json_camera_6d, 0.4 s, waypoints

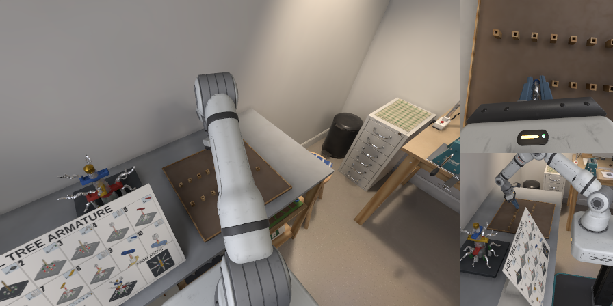R -27 27 990, 30 86 41, -73 48 -49, 13. Base. Camera 781, 0 -69 -72
{"arm": {"position": [-0.027, 0.027, 0.990], "rotation": [0.615, 0.148, -0.775, -0.728, 0.484, -0.485], "gripper": 0.013}, "base": [0.000, 0.000, 0.000]}

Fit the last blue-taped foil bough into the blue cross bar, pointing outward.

{"arm": {"position": [-0.030, 0.007, 0.969], "rotation": [0.589, 0.168, -0.790, -0.754, 0.466, -0.463], "gripper": 0.012}, "base": [0.000, 0.000, 0.000]}
